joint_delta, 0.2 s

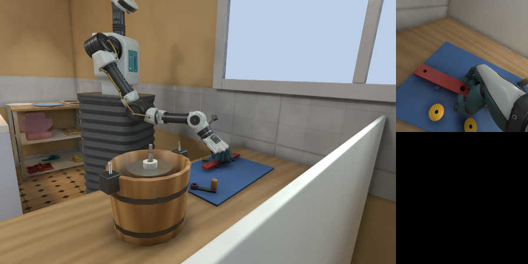R joints 26 -8 66 -15 -53 37, 610 -159 14, 12 25 -96, 90 -43 0, 18, tips 17 23 106, 18 68 107, 6 44 72, -10 40 63, -21 39 57. Torso joints 421. Base. Camera 746 -1074 366, -26 94 -23, 96 28 4

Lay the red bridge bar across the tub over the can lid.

R499498518501484496485t501512497i502488496m500500498r500500498l501501498 B500500500
